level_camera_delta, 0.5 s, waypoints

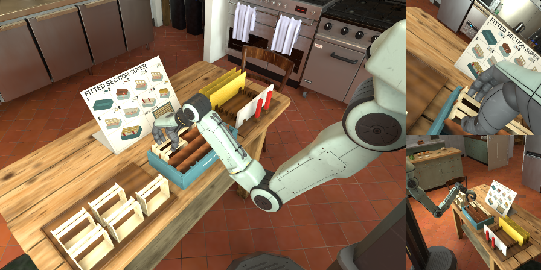R -118 712 693, -3 100 0, -76 -2 65, 44, tips 19 25 148, 31 87 150, 8 88 150, -13 48 79. Base. Camera 871, 2 69 72, 100 -2 0

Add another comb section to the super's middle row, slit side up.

R373497358500500499501t500500500i500500500m500500500r500500500 B500500500
